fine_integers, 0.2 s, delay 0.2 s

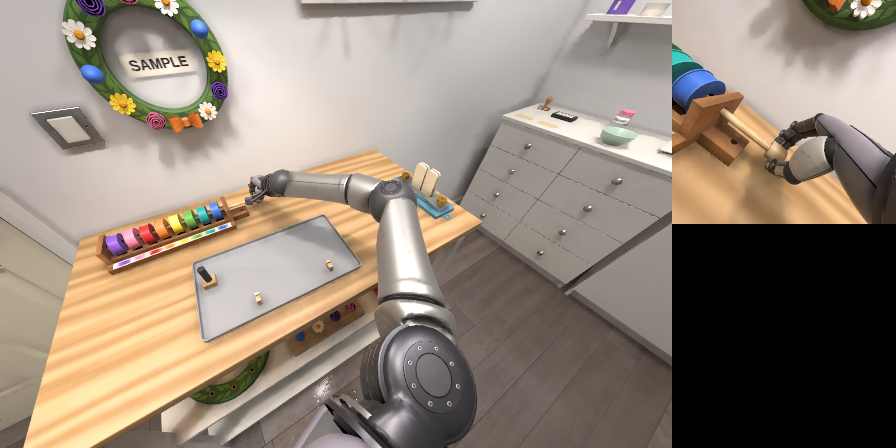R 674 -344 52, 40 13 -91, 89 -31 34, 19, tips 13 25 104, 20 57 105, 6 56 105, -9 36 47. Base. Head -50 45. Camera 103 -65 516, 45 -54 -71, -77 -64 0
67363,-34427,5168,23580,17607,6069,1885,1312,2497,10393,1960,5659,10548,567,5626,10504,-893,3609,4738,0,0,0,-8808,7924

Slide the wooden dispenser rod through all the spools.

67817,-33217,5158,23577,17602,6054,441,1393,3446,10191,1899,5120,10432,541,5203,10357,-891,3612,4730,-3,-1,1,-8801,7921
